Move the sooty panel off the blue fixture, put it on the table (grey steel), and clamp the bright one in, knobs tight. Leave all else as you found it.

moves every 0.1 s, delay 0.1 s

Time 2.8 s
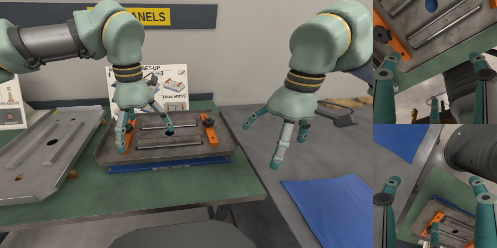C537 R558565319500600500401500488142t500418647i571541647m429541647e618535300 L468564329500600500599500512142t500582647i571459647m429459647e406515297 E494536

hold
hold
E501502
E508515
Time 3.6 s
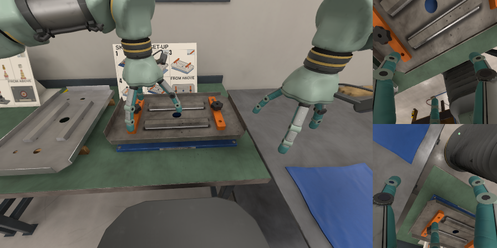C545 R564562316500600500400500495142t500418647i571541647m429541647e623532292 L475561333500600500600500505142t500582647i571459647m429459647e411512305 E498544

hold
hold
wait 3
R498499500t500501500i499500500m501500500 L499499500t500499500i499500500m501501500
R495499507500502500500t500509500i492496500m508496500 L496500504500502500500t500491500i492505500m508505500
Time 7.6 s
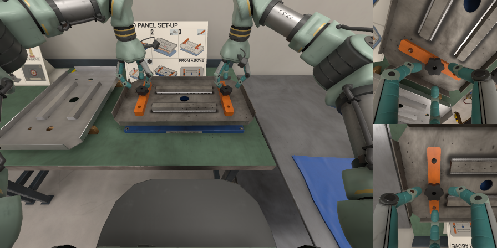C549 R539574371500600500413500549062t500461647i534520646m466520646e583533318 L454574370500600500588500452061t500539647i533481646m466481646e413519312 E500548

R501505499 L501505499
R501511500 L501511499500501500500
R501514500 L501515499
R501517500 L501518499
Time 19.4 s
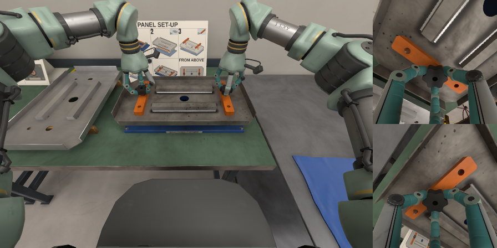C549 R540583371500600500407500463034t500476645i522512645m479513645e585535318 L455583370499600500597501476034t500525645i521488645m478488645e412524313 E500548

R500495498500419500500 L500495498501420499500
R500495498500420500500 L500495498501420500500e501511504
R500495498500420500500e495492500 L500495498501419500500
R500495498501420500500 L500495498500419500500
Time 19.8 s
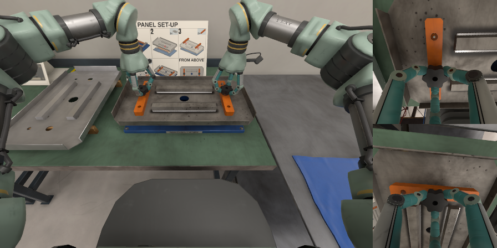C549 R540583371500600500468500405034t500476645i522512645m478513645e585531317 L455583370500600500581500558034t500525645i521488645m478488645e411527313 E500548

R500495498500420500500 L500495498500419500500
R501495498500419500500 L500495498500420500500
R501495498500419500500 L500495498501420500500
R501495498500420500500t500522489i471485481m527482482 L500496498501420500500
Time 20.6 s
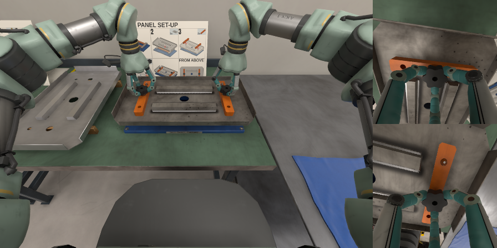C549 R540583371500600500599500483034t500475645i521513645m478512645e585526315 L455583370500600500430500572034t500525645i521488645m478487645e410533314 E500548

R501495498500420500500 L500495498501419500500
R501495498500420500500 L500495498501419500500e505515505
R501495498500419500500 L500495498500420500500
R501495498500423500500t500517492i478489488m521487488 L500496498500423500500t500483492i478514487m522512487
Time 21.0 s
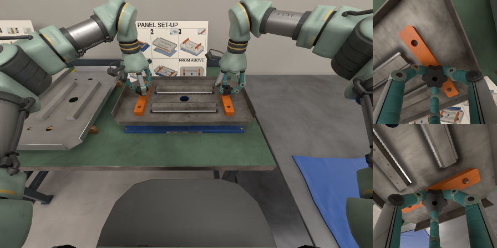C549 R540583371500600500577500564034t500475645i522512645m478512645e584524315 L455583370500600500400500493034t500525645i522488645m478487645e410537315 E500548

R501495498501440500500t500506498i492496497m508495497 L500496498500440500500t500494498i492505497m508504497
R501495498501460500500t500499500i500501500m499500500 L500496498500460500500t500501500i500499500m499500500
R501496498500479500500t500498500i501501500m498501500 L500496498500479500500t500502500i501499500m498499500
Rt500498500i502502500m498502500 Lt500503500i502499500m497499500
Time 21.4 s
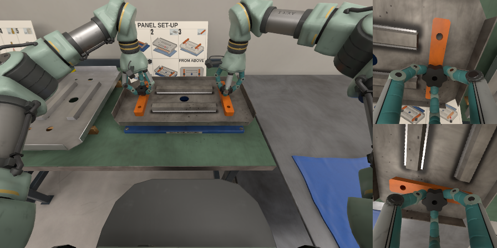C549 R540583371500600500525500597038t500473646i523513646m476512646e584522315 L454583370500600500423500436038t500527645i524487646m477486646e411541316 E500548

Rt500497500i503501500m497502500 Lt500504500i502498500m497499500
Rt500493500i507503500m495504500 Lt500507501i506496500m493497500
R500500499i507503501m495504501
Rt500495501m496503501 Lt500504501m495498501
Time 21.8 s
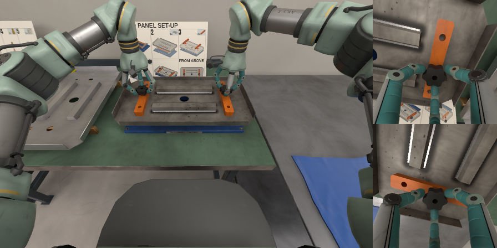C549 R540583371500600500520500598048t500467646i528516646m473515646e583522315 L454583370500600500426500432048t500532646i528484646m472484646e411541317 E500548

Ri502501501 Lt500502500
Rm498501500
R500500498m499501500 L500500498t500501500i501499500
hold
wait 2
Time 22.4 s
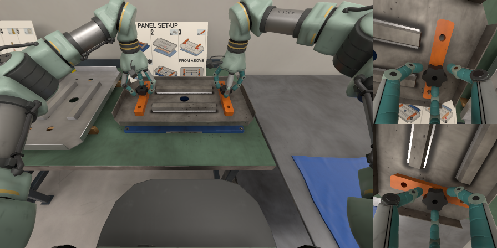C549 R540583371500600500520500598055t500464647i531518647m469518646e583522315 L454583370500600500426500433055t500535646i531482646m469482647e411541317 E500548

hold
R500499498501523500500e499507503 L500499499500524500500
R500499498501547500500 L500499499500548500500
R500499499500568500500 L500499499500567500500
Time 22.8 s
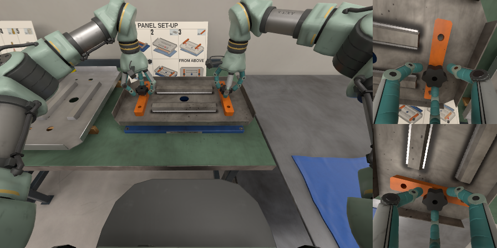C549 R540583371500600500530500595055t500464647i531518647m469518646e584522315 L454583370500600500419500441056t500536646i531482646m469482647e411541317 E500548

R500499499500576500500 L501498499501575500500
R500499499500579500500 L501499498500578500500
R500499498500580500500 L500498498500580500500
R500498498501580500500 L500499498500580500500
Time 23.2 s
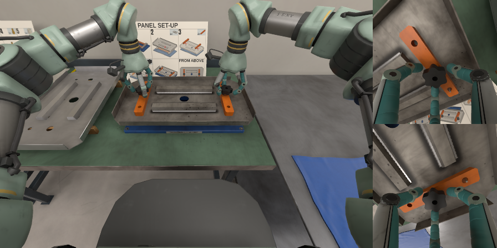C549 R540583371500600500589500545055t500464647i531518647m469518646e584524316 L455583370500600500401500516056t500536646i531482646m469482647e411537316 E500548

R500498498501580500500 L500498499500580500500
R500499498501580500500 L500498499500580500500
R500499499500580501500 L500498499500580500500
R500499499500580501500e499513504 L500499499500580500500
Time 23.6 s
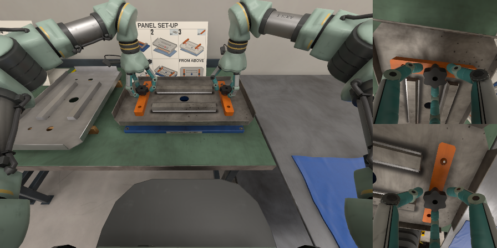C549 R540583371500600500592500462055t500464647i531518647m469518646e584526316 L454583370500600500448500585056t500536646i531482646m469482647e411533315 E500548

R500499499500580500500 L500499499500580500500
R500499498500580500500 L500499498500580500500e504494500
R501499498500580500500 L500498498500580500500
R500499498501580500500 L500498498501580500500
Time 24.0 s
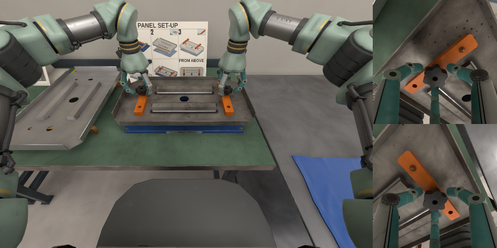C549 R539583371500600500531500405055t500464647i531518647m469518646e585529317 L454583370500600500530500595056t500536646i531482646m469482647e411529314 E500548

R500498498500581500500 L500498498500580500500
R500499499500580500500 L500499499500580500500
R500499499500580500500 L500499499500580500500
R500499499500580500500 L500499499500580500500
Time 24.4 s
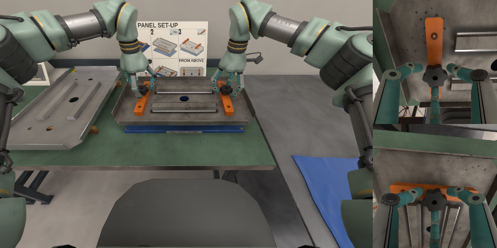C549 R540583371500600500448500414055t500464647i531518647m469518646e585532317 L454583370500600500592500539056t500536646i531482646m469482647e411527314 E500548

R500499499500580500500 L500499499500580500500
R500499499500580500500e496516504 L500498498500581500500
R500498499501580500500 L500498499500581500500
R500499498501580500500 L500498498500580500500
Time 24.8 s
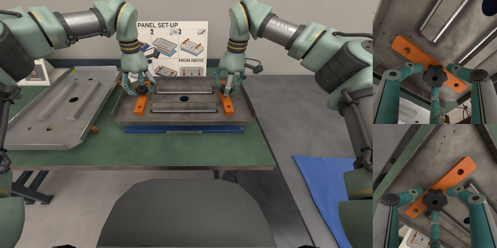C549 R540583371500600500401500483055t500464647i531518647m469518646e585535318 L455583370500600500590500456056t500536646i531482646m469482647e412524313 E500548

R500499498501577500500t500504500i496498500m503498500 L500499499500577500500t500496500i497502500m504502500
R500499498500561500500t500512500i489494500m510494500 L500498499500560500500t500489500i490506500m511506500
R500499499500540500500t500512500i489494500 L500499499500540500500t500489500m511506500
R500499499500521500500t500508500i493496500m507496500 L501498499500521500500t500490500i490505500m509505500
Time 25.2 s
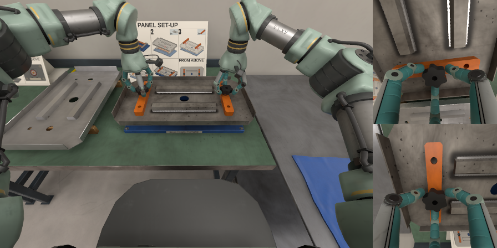C549 R540583371500600500418500557044t500470647i526515647m474515647e585539319 L454583370500600500534500406044t500530647i527485646m474485647e412522313 E500548

Rt500508496i488493494m511494495 Lt500492497i490506496m511506495
Rt500517491i476486486m523487487 L500499499t500483492i478513488m523513486
Rt500525486i468482478m531482479 Lt500475486i470518479m533519477
Rm529483481 Lm531517479
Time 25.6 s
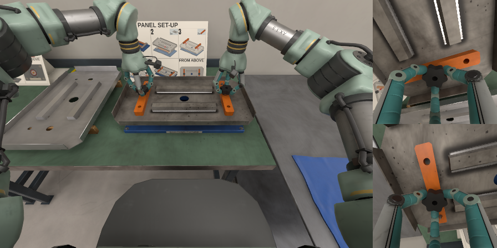C549 R540583371501600500425500566036t500474646i523513646m477513646e585540319 L455583370500600500522500402037t500526646i523487646m477487647e413522313 E500548

Rt500523488i470484480 Li472516482
L500497498t500477488
hold
R500496498t500522489 Li473517482
R500495499
hold
Lt500483492i480514488m525512486
Lt500485493i483512490m522511488
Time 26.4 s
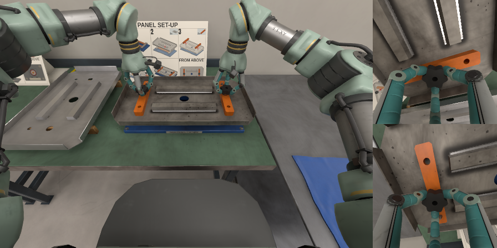C549 R540583371500600500425500566034t500475645i522512646m478513645e585540319 L455583370500600500522500402034t500525645i522487645m478488646e412522312 E500548

hold
Ri469485481m526483483 Li482512490
hold
R500495498500487500500 L500497498500487500500
R500495498500465500500 L500497498500464500500
R500495499500442500500 L500497498500442500500e502509504
R500495499500429500500 L500497498501429500500
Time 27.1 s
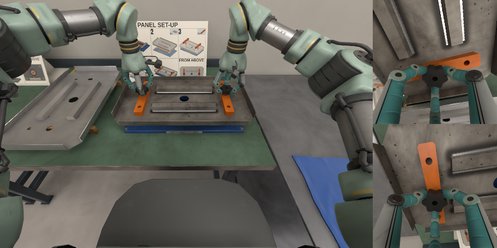C549 R540583371501600500418501557034t500475645i522512646m478513645e585539319 L454583370500600500533500406035t500526645i522487645m478488646e412522312 E500548

R500495499500423500500 L500497498501423500500t500482491i478514487m524513486
R500495499500421500500 L500497498501421500500t500479490i475515485m527514483
R500495499500420500500 L500497498500420500500t500477488i473517482m530516480
R500495499500420500500 L500497498500420500500
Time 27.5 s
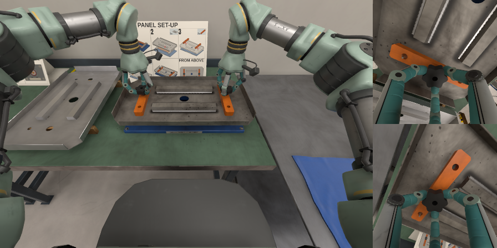C549 R540583371500600500400500493034t500475645i522512646m478513645e585535318 L454583370500600500585500447035t500526645i522488645m478488646e412525313 E500548

R500495498500420500500e496491500 L500497499501420500500
R500495498500420500500i469485480m527482482 L500497498501420500500
R500495498500419500500 L500497498501419500500
R500495498500419500500 L500497498501419499500
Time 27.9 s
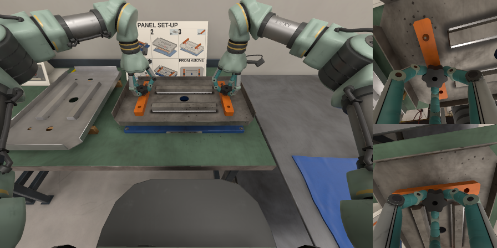C549 R540583371500600500449500414034t500475645i522512646m478513645e585532317 L455584370499600500592500539034t500525645i522488645m478488645e411527313 E500548

R500495498500419500500 L500497499500419499500
R500495498500420500500 L500497499500420500500e503512503
R500495498500420500500 L500497498500420500500
R500495498500420500500 L500497498500420500500
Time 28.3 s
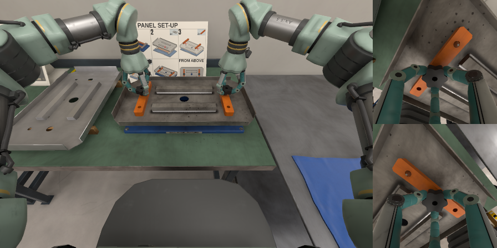C549 R540583371500600500522500402034t500475645i522513646m478513645e585529316 L455584370500600500540500592034t500525645i522488645m478488645e411529314 E500548

R500495498500420500500 L499497498501420500500
R500495498500420500500 L499497498501420500500
R500495498500420500500 L500497498500420500500
R500495498500420500500 L500497498500419500500
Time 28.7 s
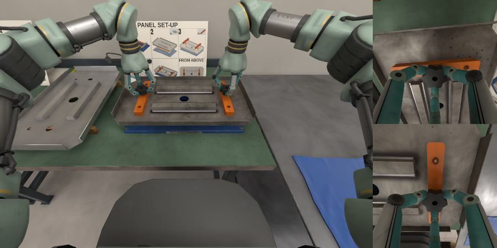C549 R540583371500600500593500462034t500475645i522513646m478512645e584526315 L455583370500600500447500585034t500525645i522488645m478488645e410532314 E500548

R500495498500420500500 L500497498500419500500
R500495498500419500500 L500497498500419500500e505516505
R500495498500419500500 L500497498501420500500
R500495498500419500500 L500497498501420500500
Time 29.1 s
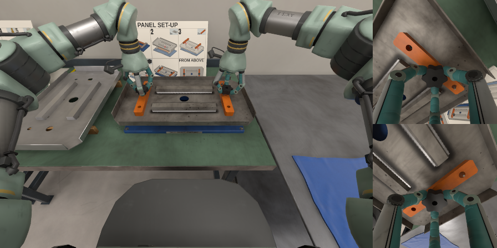C549 R540583371500600500593500536034t500475645i521513646m478512645e584524315 L455583370500600500403500525034t500525645i522488645m478488645e411536315 E500548

R500495498501431500500t500511495i484491492m515491493 L500497498501431500500t500488495i485509493m516509492
R501495498501450500500t500501500i500500501m501500500 L500497498500450500500t500499500i499500500m500500501
R501495498500470500500t500499500i501501500m499501500 L500497498500470500500t500501500i501499500m499499500
Rt500498500i502502500m498501500 Lt500502500i502499500m498499500
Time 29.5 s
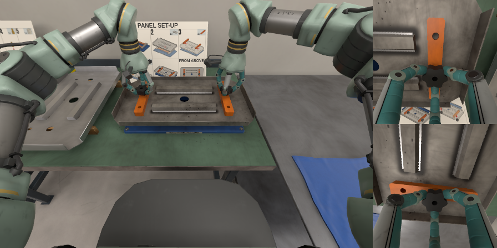C549 R540583371500600500532500595036t500474645i522513646m477513646e584522315 L455583370500600500418500442036t500526645i523487645m478487646e411540316 E500548

Rt500497499i502501499m497502499 Lt500503499i502499499m498499499
Rt500494500i507503500m494504500 Lt500507500i505497500m494497500
Rt500493501i508503500 Lt500508501i505496501m493497500
Ri506503500m496503501 Lt500505501
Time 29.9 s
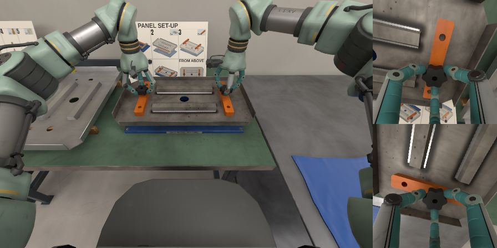C549 R540582371500600500520500598042t500471645i525515646m475514645e583522315 L455583370500600500426500433042t500529645i525486645m475485646e411540317 E500548

Li503498501
Rm499501501 Lm499499500
Lt500501500
R500501498
hold
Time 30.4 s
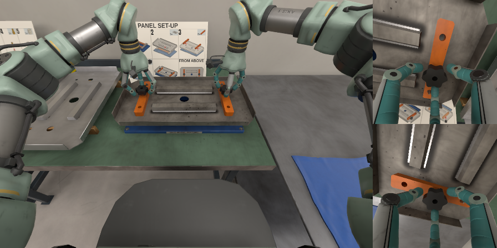C549 R540582371500600500520500598055t500465647i531518646m469518647e583522315 L455583370499600500426500433055t500535646i531482646m469482646e411540317 E500548

hold
hold
R500499499
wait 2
R500499499501524500500e498507503 L500499498500524500500
R500499498501548500500 L500499498500547500500
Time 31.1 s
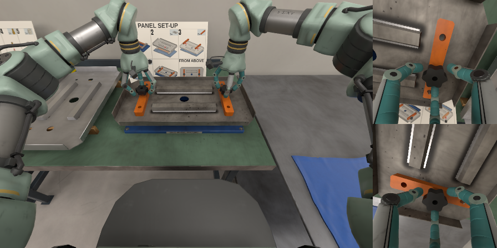C549 R540583371500600500520500598055t500465647i531518646m469518647e583522315 L455583370499600500426500433056t500536646i531482646m469482646e411540317 E500548

R500499498501568500500 L500498499500567500500
R500498498500576500500 L500498499500576500500
R500498499500578500500 L500498499500579500500
R500499499500579501500 L500498499500580500500
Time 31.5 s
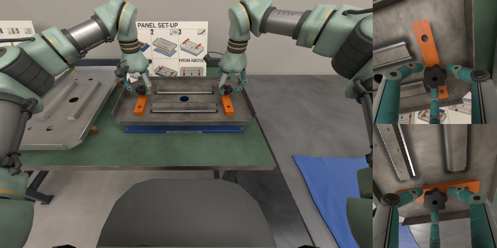C549 R540583371500600500571499571055t500465647i531518646m469518647e584523315 L455583370500600500401500484056t500536646i531482646m469482646e411537316 E500548

R500499499500580501500 L500499499500580500500
R500499498501580500500 L500499499500580500500
R501499498501580500500 L501499498500580500500
R500498498500580500500e499510503 L500498498500580500500
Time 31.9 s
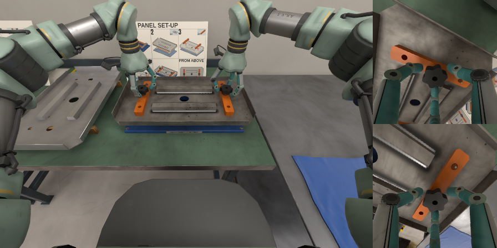C549 R540583371500600500600500493055t500465647i531518646m469518647e584525316 L454583370500600500423500564056t500536646i531482646m469482646e411533315 E500548

R500499498500581500500 L500498498500580500500
R500499499500581500500 L500498499500580500500
R501499499500580500500 L500499499500580500500
R500498499501580500500 L500499498500580500500e504496501
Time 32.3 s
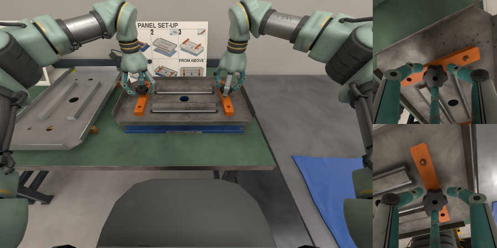C549 R540583371500600500560500420055t500465647i531518646m469518647e585528316 L454583370500600500499500600056t500536646i531482646m469482646e411530314 E500548

R501499498501580500500 L500498498501580500500
R500499498501580500500e498513504 L500499498500580500500
R500499498500580501500 L500499499500580500500
R500499499500580501500 L500499499500580500500
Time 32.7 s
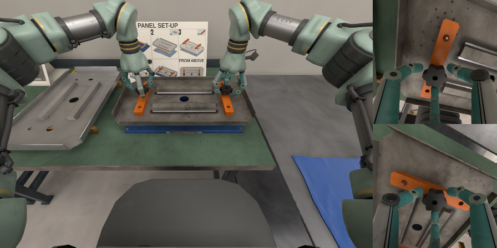C549 R540583371500600500478501402055t500465647i531518646m469518647e585530317 L454583370500600500575500566056t500536646i531482646m469482646e411528314 E500548

R500499499500580501500 L500498499500580500500
R500499499500580500500 L500498499500580500500
R500499498500580500500 L500498498500580500500
R500498499500580500500e495516505 L500498499501580500500
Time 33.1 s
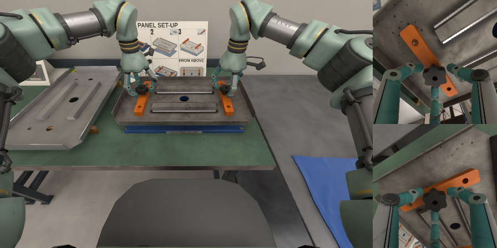C549 R540583371500600500412500453055t500465647i531518646m469518647e585534318 L455583370500600500599500486056t500536646i531482646m469482646e412525313 E500548

R500499498500581500500 L500499498500580500500
R500499499500577500500t500504500i497498500m504498500 L500499498500577500500t500497500i497502500m503502500
R500499499500560500500t500512500i490495500m510494500 L500499499500560500500t500489500i490506500m510506500
R500499499500540500500t500512500m510494500 L500499499500540500500i490506500
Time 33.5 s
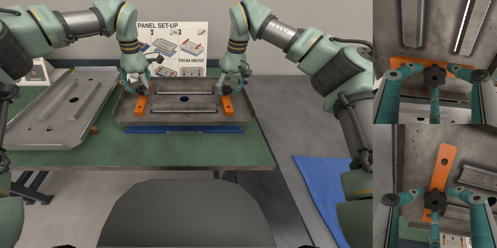C549 R540583371500600500407500536054t500465647i531518646m470518647e585539319 L455583370500600500555500416055t500536646i531482646m469482646e412523313 E500548

R500499498500521500500t500507500i490495500m509495500 L500499499500521500500t500489500i490505500m510506500
Rt500505498i495497498m506496497 Lt500494497i489506495m510506495
Rt500515493i483489491m519489490 Lt500484492i477513487m522513487
Rt500524488i473484483m529483481 Lt500476487i469519478m532518479
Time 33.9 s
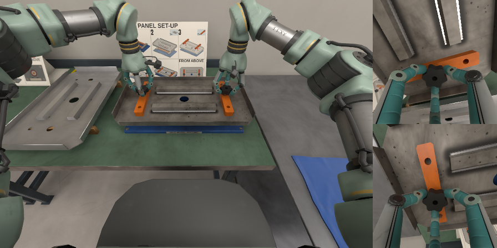C549 R540583371500600500425500566039t500473647i524514647m477514648e585540319 L454583370500600500523500403039t500527647i524486647m476486647e412522313 E500548

Rt500519491i478488488m523487487 Lt500477488m530516481
Rt500520490i476487486m525485485 Li471517481
Rt500522489i473485484m527483483 Li472517482
Rt500521490i474486485m526483484 Lm530514482
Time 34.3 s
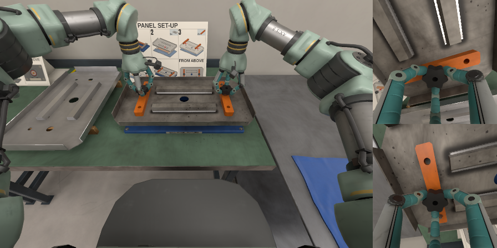C549 R540583371500600500425500566035t500475646i523513645m479513646e585540319 L455584370500600500522500402035t500525645i522487645m477488645e412523313 E500548

R499496498t500522489i473486484m527483483 L500496498
R499495498t500524487i470484481m529481480 L499495498
Rt500519491i476488487m523484486
Rt500518492i477488488m522485487
Rt500520490i474487485m525483484
Rt500523488i471485482m528482481 Li473518482
Rt500525487i470484481m529481480
hold
R499495498501490500500 L500495498501488500500
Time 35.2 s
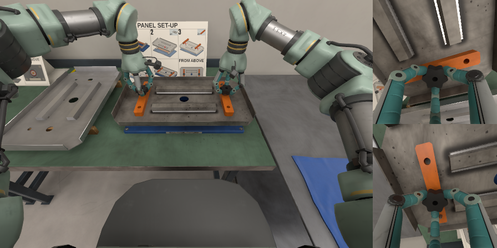C549 R540583371500600500425500566034t500475646i523512645m479513646e585540318 L454584370500600500522500402035t500525645i522487645m477488645e412522312 E500548

R499495498500472500500 L500494498501467500500
R499494498500454500500 L500494498501447500500
R499493498500443500500 L500493498500434500500
R499493498500438500500 L499493498500428500500
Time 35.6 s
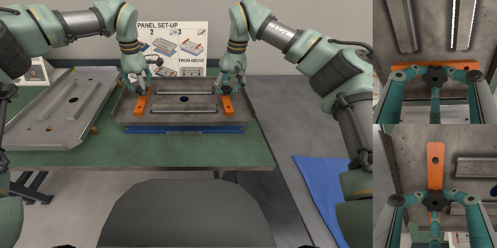C549 R540583370500600500409501541034t500475646i522513645m479513646e585539318 L454583370500600500554500416035t500525645i522487645m477488645e412523312 E500548

R499493498500436500500 L499492498500426500500e504508504
R499492498500436500500 L499492498501425500500i473519482m530513482
R499492498500436500500 L499492498501425500500
R500492498501436500500 L500492498501425500500
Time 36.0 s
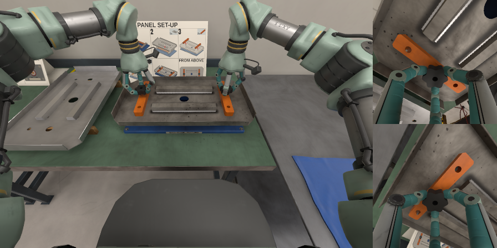C549 R540583370501600500403500475034t500475646i522513645m479513646e585535317 L454583370500600500598500479035t500526645i522488645m478488645e412524312 E500548

R500492497501436500500 L500492498501425500500
R500492497500436500500 L500492498501425500500
R500492497500436500500 L499492498501425500500
R500492497500436500500 L499492498501425500500
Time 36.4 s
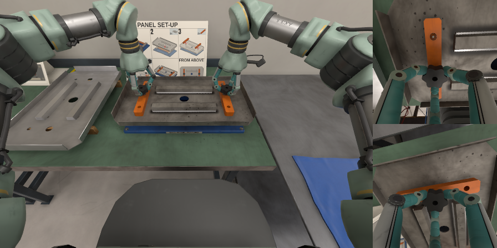C549 R540583370500600500441500419034t500475646i522513645m479513646e586532316 L455583369500600499583501556035t500525645i522488645m478487645e411526313 E500548

R500492497500436500500 L499492498501425500500
R500492497500436500500 L499492498501425500500
R500492498500436500500i471483481m530482479 L499492498501425500500
R500492498500436500500 L499492498501425500500
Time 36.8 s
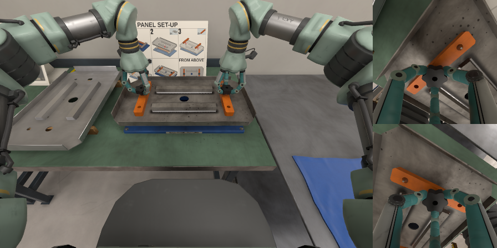C549 R539583370500600500506500400034t500475646i522513645m478513646e585529316 L454583369500600499518501598035t500525645i522488645m478487645e411528313 E500548

R500492498501436500500 L499492498501425500500
R500492498501436500500e494496501 L499492498501426500500e505511505
R500492498501436500500 L500492498501426500500i472518481m529516481
R500492498500436500500 L500492498501425500500
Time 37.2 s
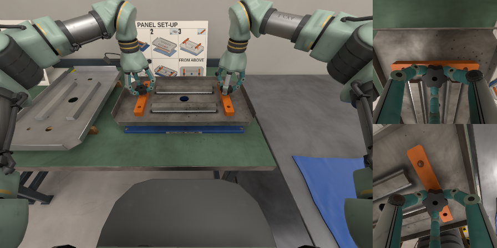C549 R539583370500600500568500427034t500476646i522513645m479513646e585527315 L454583369500600500442500581035t500525645i522488646m479487645e410531314 E500548

R500492498500436500500 L500492498501425500500
R500492498500446500500 L499492498501437500500
R501496497500465499500 L500492498500458500500
Lt500479490m528515483
